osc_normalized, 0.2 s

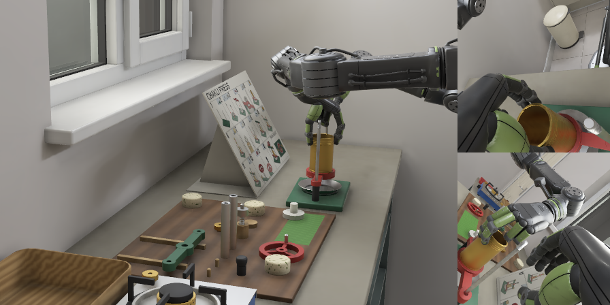R 549 -79 206, 11 58 -81, -15 81 57, 30, tips 15 25 124, 21 69 126, 4 69 125, -12 70 122, -28 72 109. L 486 50 154, 0 1 -100, 54 84 0, 53, tips 16 -10 125, 25 -77 126, 7 -79 126, -11 -42 56, -22 -42 51. Base. Camera -393 1657 588, 57 -78 -25, -80 -60 2

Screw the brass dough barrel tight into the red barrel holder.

[0.001, -0.004, -0.001, 0.000, 0.000, 0.000, 0.37, 0.000, 0.000, 0.000, 0.000, 0.000, 0.000, 0.000, 0.000, 0.000, 0.000, 0.000, 0.000, 0.000, 0.000, 0.000, 0.004, -0.006, 0.000, 0.008, -0.007, 0.580, -0.25, 0.000, 0.044, 0.001, 0.002, -0.039, 0.000, 0.000, -0.042, 0.001, 0.000, 0.000, 0.000, 0.000, 0.000, 0.000, 0.000, 0.000, 0.000]
